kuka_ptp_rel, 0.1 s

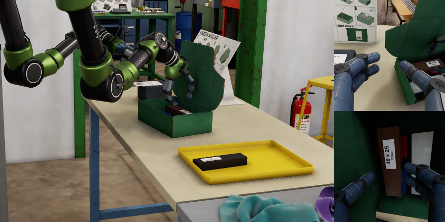R joints -27 20 89 -30 -65 -143, 647 -12 901, 22 -3 -97, -96 15 -22, 48, tips 0 -33 145, 12 32 147, -12 32 147. L joints 17 8 107 69 -96 44, 628 194 1010, 79 -39 -47, -44 -90 1, 32, tips 0 25 145, 12 -23 146, -12 -24 147. Torso joints 628. Base. Camera -621 -1474 1384, 61 74 -26, 78 -63 3

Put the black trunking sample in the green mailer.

R: PTP_REL {A1 1.53, A2 -1.00, A3 2.95, A4 0.55, A5 -3.01, A6 1.07}
R: GRIP(48.1)
L: PTP_REL {A1 0.00, A2 -0.03, A3 0.07, A4 0.00, A5 -0.01, A6 0.03}
L: GRIP(32.2)
